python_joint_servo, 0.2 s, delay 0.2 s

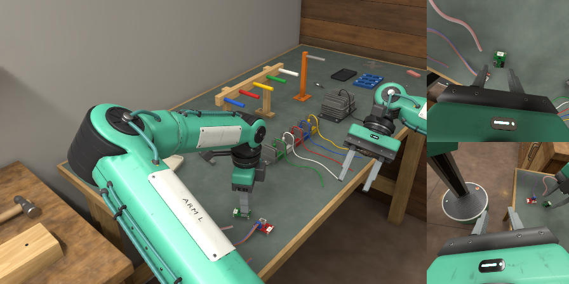R joints 85 10 -75 66 -49 97 -98, 570 76 135, -63 45 -63, 42 88 21, 46. L joints -52 138 39 98 117 -66 -64, 603 319 48, -1 0 -100, 98 -19 -1, 45. Torso joints 488. Camera -129 313 698, 84 9 -54, 7 -100 -7
right.servo_j([1.491, 0.177, -1.305, 1.147, -0.854, 1.698, -1.707])
right.gripper.move(0.046)
left.servo_j([-0.902, 2.405, 0.674, 1.709, 2.036, -1.153, -1.117])
left.gripper.move(0.045)
torso.move(0.488)

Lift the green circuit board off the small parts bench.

right.servo_j([1.491, 0.177, -1.305, 1.148, -0.854, 1.698, -1.706])
left.servo_j([-0.949, 2.407, 0.661, 1.708, 2.009, -1.104, -1.110])
left.gripper.move(0.042)
